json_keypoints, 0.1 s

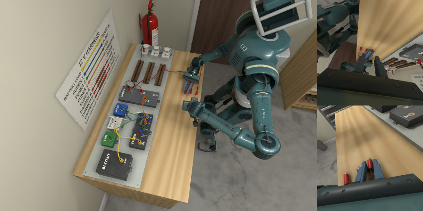R 352 93 15, 19 80 -57, 97 -24 -2, 19. L 311 282 148, 6 -62 -79, 100 9 1, 26. Base. Camera 375 860 1019, 11 -52 -85, -97 -22 1
{"right": {"points": [329.6, -3.2, 83.5, 333.4, 97.7, 15.8, 371.2, 88.2, 14.9]}, "left": {"points": [304.1, 355.7, 242.2, 334.3, 283.8, 148.0, 288.2, 279.7, 147.7]}, "base": [0.0, 0.0, 0.000]}

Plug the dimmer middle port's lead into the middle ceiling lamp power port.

{"right": {"points": [329.3, -3.2, 83.4, 342.3, 95.4, 15.5, 361.8, 90.5, 15.0]}}
